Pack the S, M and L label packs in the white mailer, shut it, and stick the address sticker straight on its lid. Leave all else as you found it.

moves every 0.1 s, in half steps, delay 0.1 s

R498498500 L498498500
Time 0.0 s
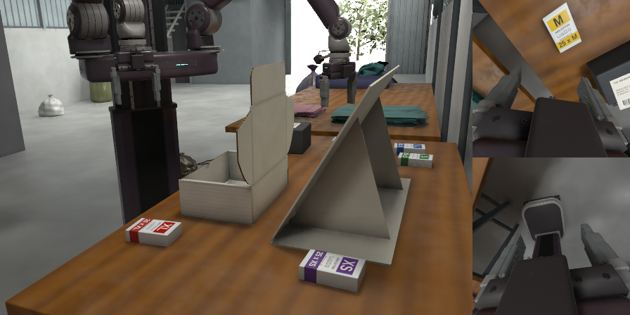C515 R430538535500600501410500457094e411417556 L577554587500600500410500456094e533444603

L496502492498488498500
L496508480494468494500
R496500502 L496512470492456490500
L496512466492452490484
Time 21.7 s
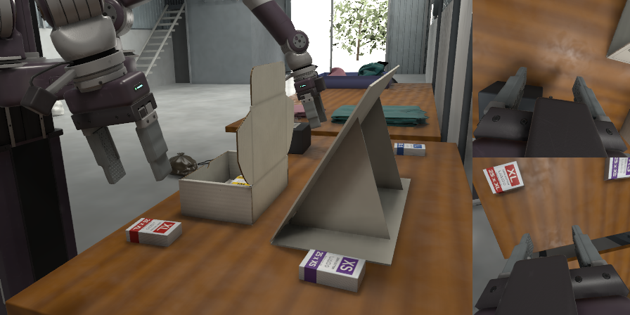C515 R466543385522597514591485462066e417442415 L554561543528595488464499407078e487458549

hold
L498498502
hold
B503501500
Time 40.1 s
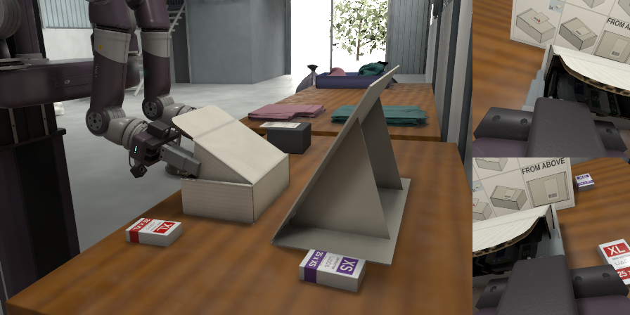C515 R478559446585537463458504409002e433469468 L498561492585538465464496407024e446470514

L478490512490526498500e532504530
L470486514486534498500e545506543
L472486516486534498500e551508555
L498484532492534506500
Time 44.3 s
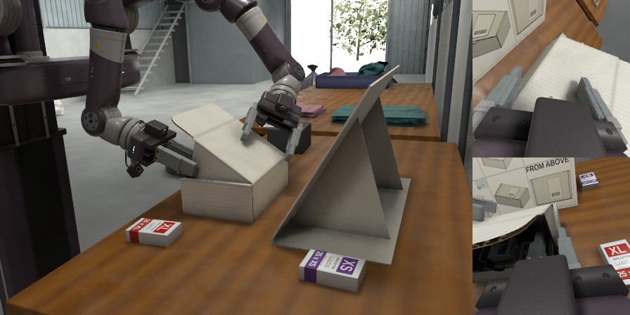C515 R477559447588537469465506407024e431469466 L511557467470557423411454500093e485471526

R466486508510470490500
R468488484506486502500
R470492458500504518500
R471494442498514526500
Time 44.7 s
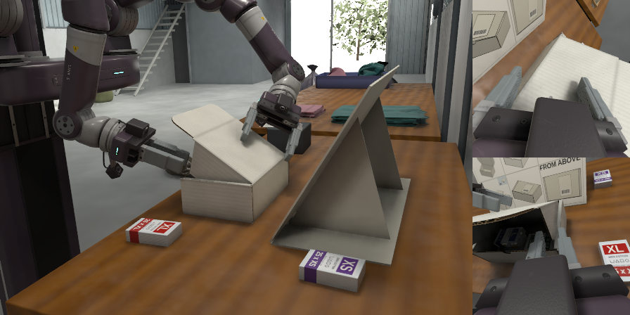C515 R470557445591538484478511403024e428468453 L511557467470557423411454500093e485471526

R471492440496516528500
R471494438496516530500
R471494444498516530500
R476492470504510532500 L494504500498504492500
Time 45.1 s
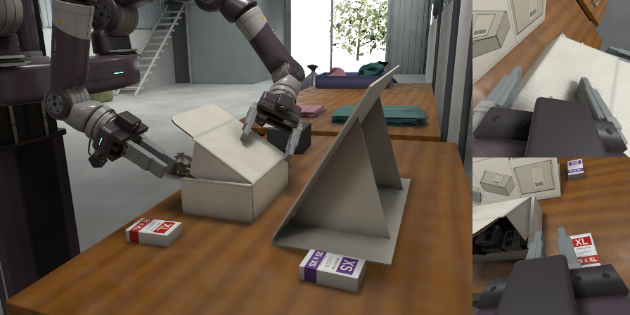C515 R465556433579555474466504406024e425457446 L511557467470557423411454500093e485472526

R480488498510504534500 L490508500496510486500
R480486510512502534500 L488512500496512484500
R478486510514500534500 L490512500496510484500
R478486508514500536500 L492512498496510486500
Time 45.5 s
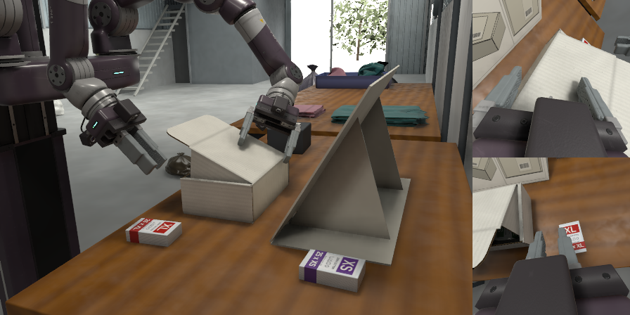C515 R460553432563574477463502407024e422443446 L510559467470557423408462507093e485472526

R476486508512500536500 L492514498496510488500
R476484510512502536500 L492516500496508488500
R478484510512502536500 L492516500498506490500
R476484510514500536500 L494516500498504492500
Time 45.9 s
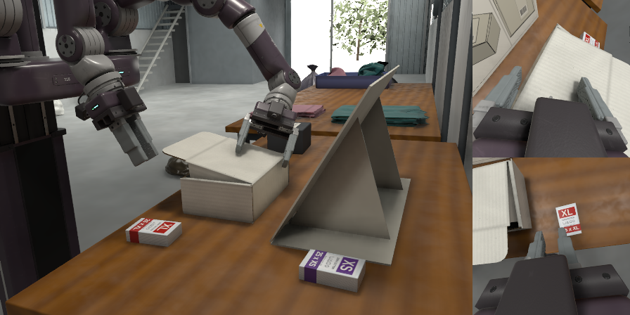C515 R455550434543589484462502407024e419432447 L508562467470557423406470514093e485475526

R476484508514500534500e494482498 L496516500498504494500e508510496
R476482508512502536500 L498512500
R476482508512502536500
R474482510512500536500 L498500500500500498500
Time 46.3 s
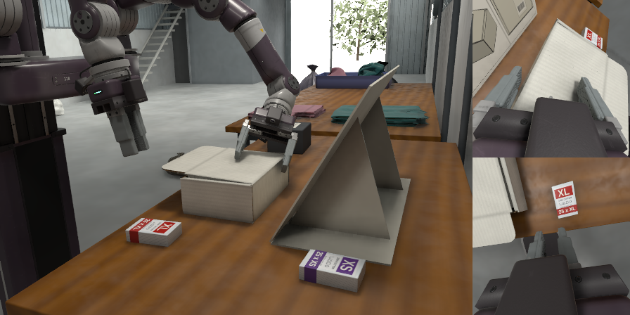C515 R450547436516599494461501408024e417425448 L508564467470557424405472517094e486477525

R478482518512500532512
R495488550508500522500
R515496584504500508519
R525500604
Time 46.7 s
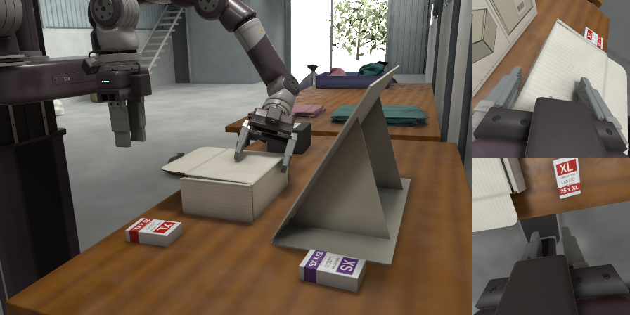C515 R448544443500600500461500408047e419424449 L508564467470557424405472517094e485476525

R529502608500500500506
R535502604
R539500602
R541500602
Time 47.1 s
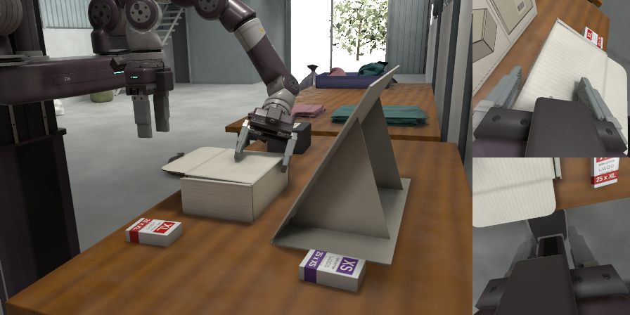C515 R455545465500600498461498408054e423425462 L508564467470557424405472517093e485476525

R541500602
R543500602
R539500594
R525500562
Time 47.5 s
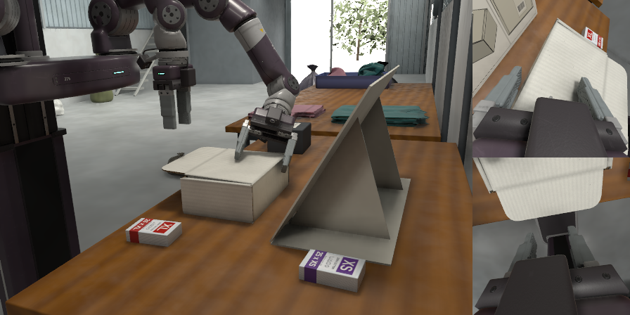C515 R464545486499600498461498408054e427429474 L508564467470557423405473517093e485476525

hold
hold
hold
hold
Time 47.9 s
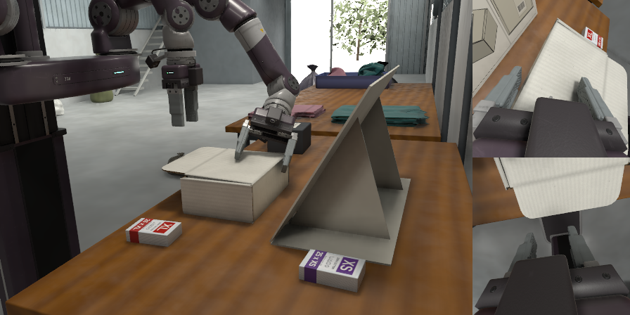C515 R466545491500600499461499408054e429431478 L508564467470557423405473517093e485476525

hold
R510540500502502500500
R518580498
R514588496500502500500
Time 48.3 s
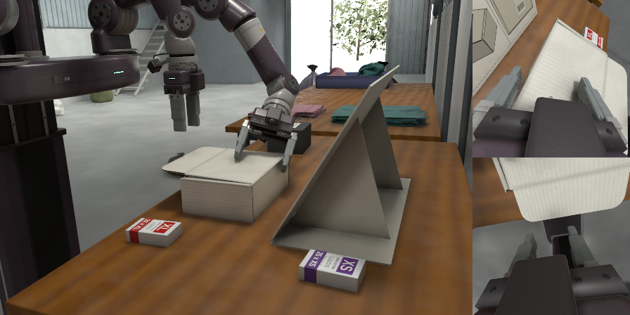C515 R467551491499600500461500408054e431433479 L508564467470557423405473517093e485476525

R506576498
R500568500
R496564500
R496564500
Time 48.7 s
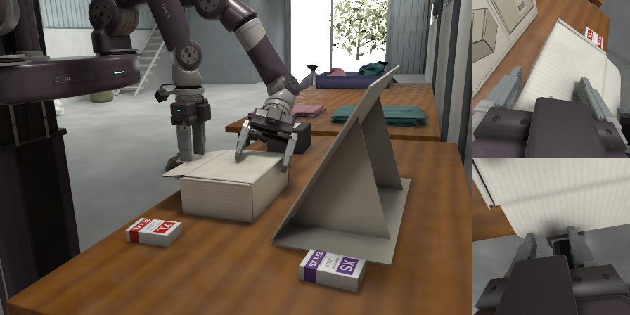C515 R469567491499600500460500408054e439446481 L508564467470557423405473517094e485476525

R496562498 L500500498
R500534496 L502500496504494508500
R502500496 L504498496508486516500
R508476496 L504490494508484518500
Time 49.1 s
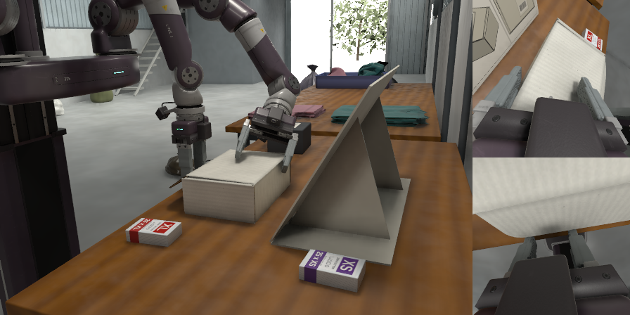C515 R469576490499600500460499408054e443455481 L509564467470557424406468513094e486477525

R510468496 L500490494508484520500
R514466494 L500492496508484520500
R518464492 L500494496508484522500
R522466492 L500494496508486522500
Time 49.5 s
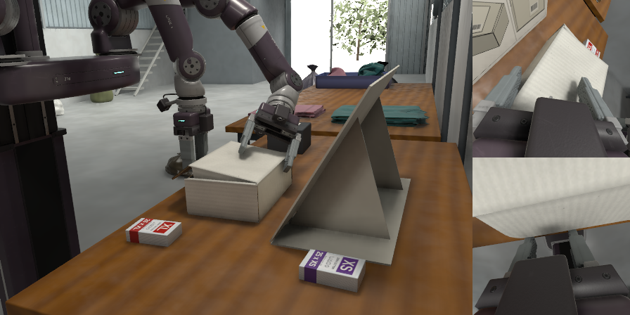C515 R471570489499600500461500408054e442451480 L510562465471557423411455501094e486475524

R524468492 L500494494508486520500
R522470490 L502494494506486520500
R520472492 L502496494506484520500
R518478492 L502496494508484518500
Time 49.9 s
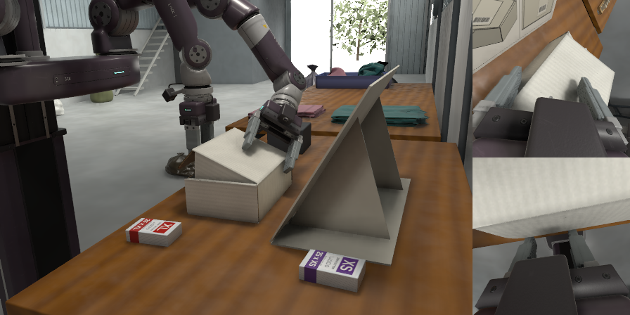C515 R475564488499600500461500408054e441447478 L512562464470557423419443490094e487476524

R516482492 L500496496508486518500
R510488494
L496498500
L496498500
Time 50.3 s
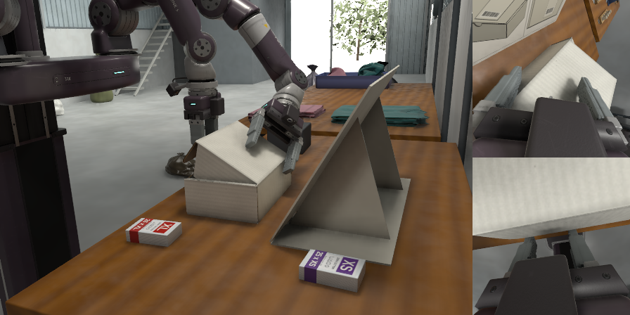C515 R478562487499600500461500408054e441446477 L513561463470557424425436481094e487476523

hold
R502498498
R514498494
R528498488500500498500
R534498484500498498500
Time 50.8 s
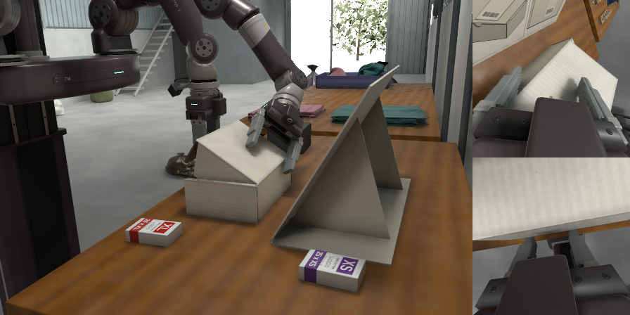C515 R479562486499600500461500408054e442446477 L513561463470557423425436481094e487476523

R534498484
R524502490
R510506496
R502504498 L490506502500504494500
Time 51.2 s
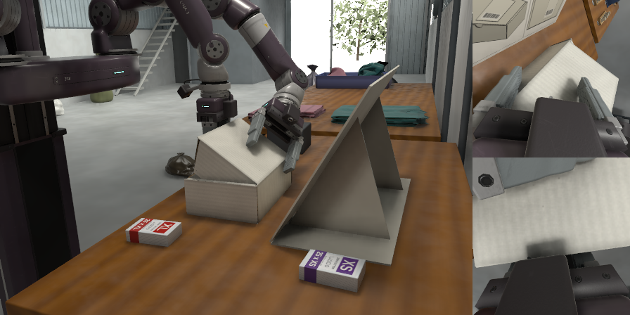C515 R485563484499600500461500408054e444449475 L513561463471557423426436481094e487476523

L488506502498508490500
R500498500 L488510502496510488500
L488512502496510488500
L488514502496510488500
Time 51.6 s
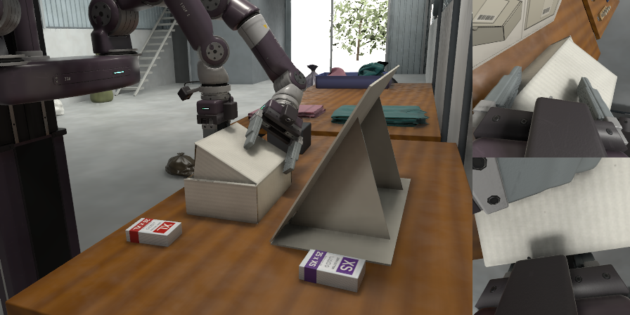C515 R485564484500600500461500408054e445450475 L512562463471557423421440487094e487476523

L488512502498510488500
L490510502500506492500
R500494500
R484486506
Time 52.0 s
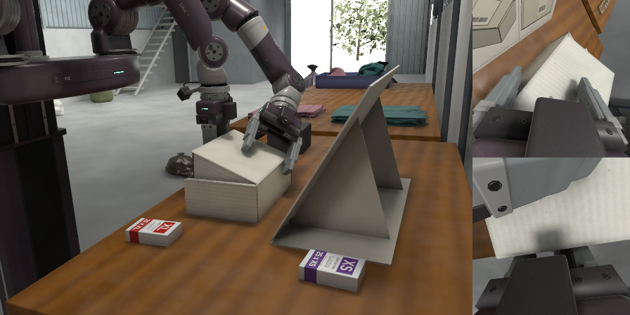C515 R484564484500600500461500408054e445450475 L511562463470556423417445492094e487477523

R468480512
R470484510
hold
hold
